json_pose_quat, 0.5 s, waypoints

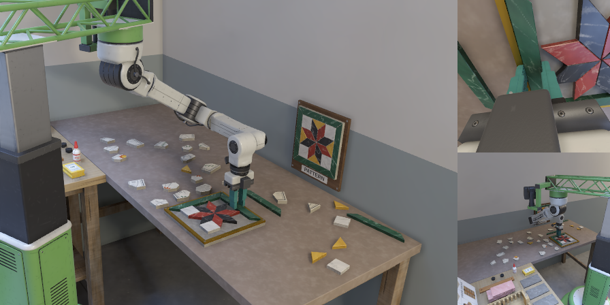R 492 -365 33, 0 0 -100, -91 41 0, 26. Base. Camera -898 -1068 897, 81 44 -40, 49 -87 5
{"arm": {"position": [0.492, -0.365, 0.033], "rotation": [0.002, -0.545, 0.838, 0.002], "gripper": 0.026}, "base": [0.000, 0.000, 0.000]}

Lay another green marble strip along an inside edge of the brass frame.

{"arm": {"gripper": 0.041}}
